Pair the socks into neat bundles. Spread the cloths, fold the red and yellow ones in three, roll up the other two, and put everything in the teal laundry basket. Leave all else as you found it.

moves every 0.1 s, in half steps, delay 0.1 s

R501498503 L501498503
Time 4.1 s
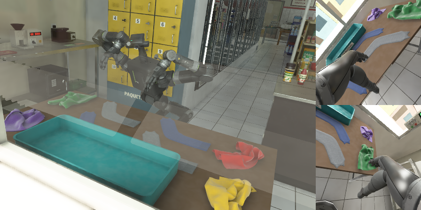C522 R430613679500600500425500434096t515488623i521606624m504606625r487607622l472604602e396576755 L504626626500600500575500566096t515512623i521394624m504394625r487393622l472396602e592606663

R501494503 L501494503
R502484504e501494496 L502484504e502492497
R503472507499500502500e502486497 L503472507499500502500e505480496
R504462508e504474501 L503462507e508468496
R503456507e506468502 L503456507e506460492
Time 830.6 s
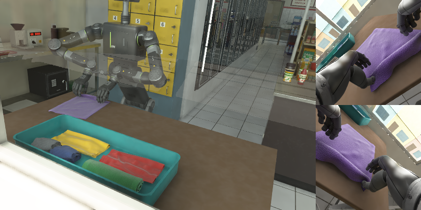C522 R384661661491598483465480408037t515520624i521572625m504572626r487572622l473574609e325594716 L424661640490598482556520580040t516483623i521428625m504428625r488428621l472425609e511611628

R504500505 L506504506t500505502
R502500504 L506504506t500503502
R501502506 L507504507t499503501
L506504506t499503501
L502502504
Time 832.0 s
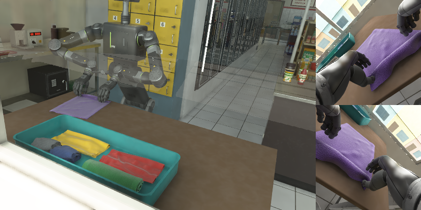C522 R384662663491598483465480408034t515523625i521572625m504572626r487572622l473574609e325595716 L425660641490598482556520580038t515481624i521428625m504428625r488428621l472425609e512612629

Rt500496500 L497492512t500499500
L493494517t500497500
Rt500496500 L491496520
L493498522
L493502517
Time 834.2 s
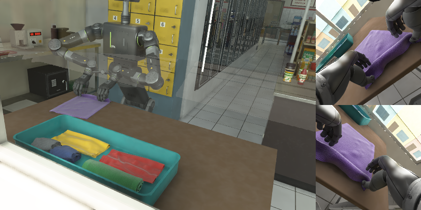C522 R384661663491598483465481408036t515521625i521572625m504572626r487572622l473574609e325595716 L422661648490598482556520580036t514478624i521428625m504428625r488428621l472425609e507616632

Rt500499500
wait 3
R501500503 L502500501
R504502508 L502500504
R505502511t500500499 L503502507
R505502513 L503502509
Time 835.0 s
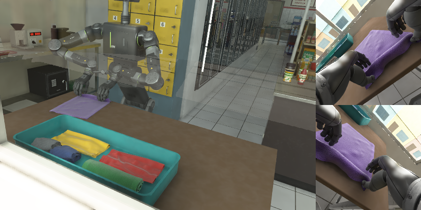C522 R385662664491598482465480408035t515522624i521572625m504572626r487572622l473574609e325595717 L423661648490598482556520580035t515478624i521428625m504428625r488428621l472425609e507617632

R505502513t500499500 L503500509
R505502513 L503500509t501502500
R507502512t500498501 L503502507
R504502512t500497501 L503502507
R505502513t500496501 L503502507t500503501
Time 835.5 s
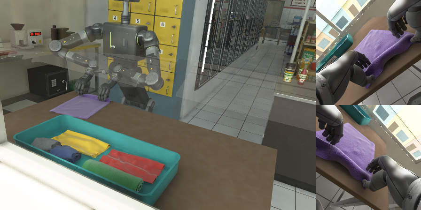C522 R386662667491598482465480408033t515524624i521572625m504572626r487572622l473574609e326597718 L423662650490598482556520580034t515477624i521428625m504428625r488428621l472425609e507618633

R505504513t500495501 L504502508
R505504513t499494501 L504502508t500504501
R505504513 L504502508
R505504513t500493501 L503502507t500505501
R505504513 L503502507
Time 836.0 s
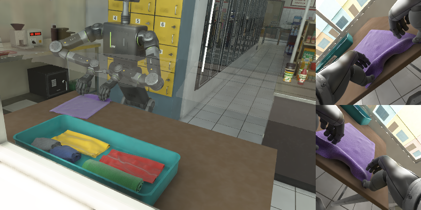C522 R387662670491598482465480408033t515524624i521572625m504572626r487572622l473574609e326598719 L424662652490598482556520580034t515477624i521428625m504428625r488428621l472425609e507619634

R505504513t500492501 L504502508t500505501
R504504515t500492501 L504502508t500505500
Rt500491501 L503504507
R501504506 Lt500505500
R501504503 L500502500t501505501
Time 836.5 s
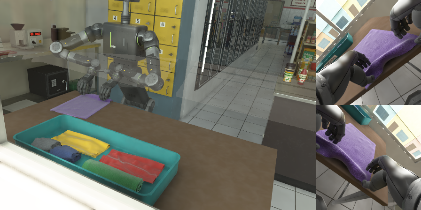C522 R388662673491598482465480408034t515523624i521572625m504572626r487572622l473574609e326600720 L425662654490598482556520580035t515477624i521428625m504428625r488428621l472425609e507619634

Rt500491502 Lt501506501
hold
Rt501491501
hold
L503502499
Rt501491501 L508502498
L511502498
R499504502 L512502496
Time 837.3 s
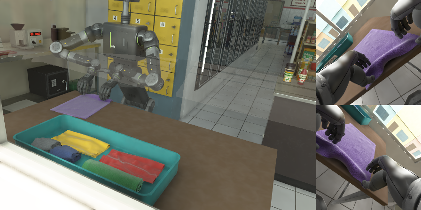C522 R388662673491598482465480408035t515522624i521572625m504572626r487572622l473574609e326600720 L425661654490598482556520580036t516479624i521428625m504428625r488428621l472425609e507619634

R498504503t500491501 L513502495
Rt500491500 L513502495
Lt498503501
L505502496
Rt499494501 Lt498502500
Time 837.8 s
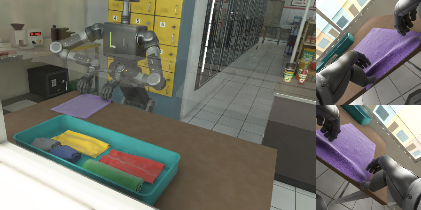C522 R388662673491598483465480408038t516519624i521572625m504572626r487572622l473574609e326600720 L428661653490598483556520580038t516480625i521428625m504428625r488428621l472425609e511618634

hold
Rt499493501i500502500m500502500r500502500l500502500 Lt498502500r500499500
R500496500t499493500 L499494497t498503500i500498500m500498500r500498500l500498500
R498482499 L499480497
R497466493500498500500 L498464492500502500500t498503500
R496456485503496499500t500502500 L494456484501504498500t500499500e493478478
